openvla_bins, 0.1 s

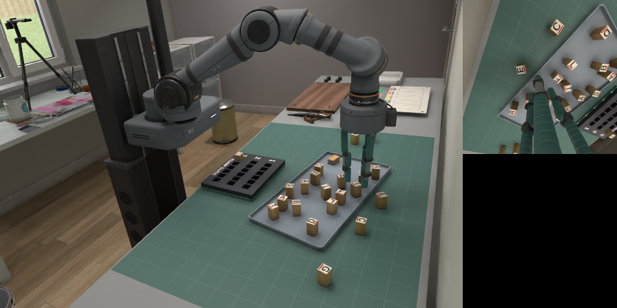R 322 59 880, 10 89 44, -72 37 -58, 37. Base. Camera 546, -11 -89 -44

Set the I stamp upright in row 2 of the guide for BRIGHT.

128 128 128 128 128 128 73 128 128 128
